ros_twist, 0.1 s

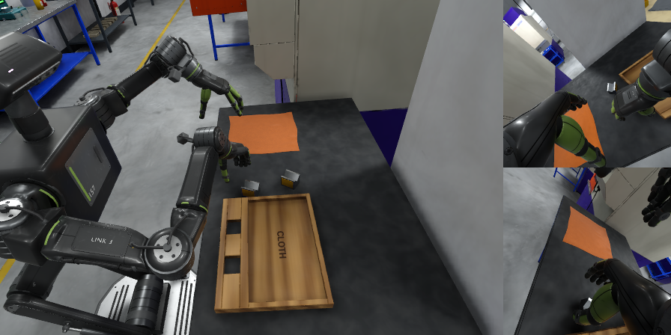R 456 111 79, 2 -1 -100, 42 91 0, 65, tips 15 6 125, 21 86 126, 4 86 125, -12 87 122, -27 86 110. L 437 201 236, 1 -1 -100, -100 0 -1, 96, tips 15 12 123, 21 -106 124, 4 -106 125, -13 -107 122, -28 -104 102. Base. Camera 543 -610 709, -3 76 -65, 100 -3 -8

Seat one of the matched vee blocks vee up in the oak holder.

right_twist: {linear: {x: 0.123, y: -0.072, z: 0.001}, angular: {x: -0.15, y: -0.26, z: -0.09}}
right_gripper: {position: 0.060}
right_thumb: {thumb_x: 0.000, thumb_y: 0.009, thumb_z: 0.000}
right_index: {index_x: 0.000, index_y: 0.000, index_z: 0.000}
right_middle: {middle_x: 0.000, middle_y: 0.000, middle_z: 0.000}
right_ring: {ring_x: 0.000, ring_y: 0.000, ring_z: 0.000}
right_little: {little_x: 0.000, little_y: 0.000, little_z: 0.000}
left_twist: {linear: {x: 0.000, y: 0.000, z: 0.000}, angular: {x: 0.00, y: 0.00, z: 0.00}}
left_gripper: {position: 0.096}
left_thumb: {thumb_x: 0.000, thumb_y: 0.000, thumb_z: 0.000}
left_index: {index_x: 0.000, index_y: 0.000, index_z: 0.000}
left_middle: {middle_x: 0.000, middle_y: 0.000, middle_z: 0.000}
left_ring: {ring_x: 0.000, ring_y: 0.000, ring_z: 0.000}
left_little: {little_x: 0.000, little_y: 0.000, little_z: 0.000}
cmd_vel: {linear: {x: 0.000, y: 0.000}, angular: {z: 0.00}}
